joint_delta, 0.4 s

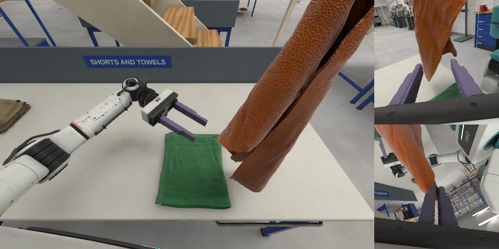R joints 113 51 -58 81 -30 98 -172, 356 -151 1406, -15 83 -53, -79 21 57, 7. L joints 47 28 -44 71 -52 89 -84, 442 24 1006, -39 -90 -17, -92 40 0, 60. Torso joints 394. Base. Head 9 49. Camera 147 12 1360, 65 10 -75, 15 -99 0

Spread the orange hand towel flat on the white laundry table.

R500500500500501499500501 L500500500501500499501500 B500500500
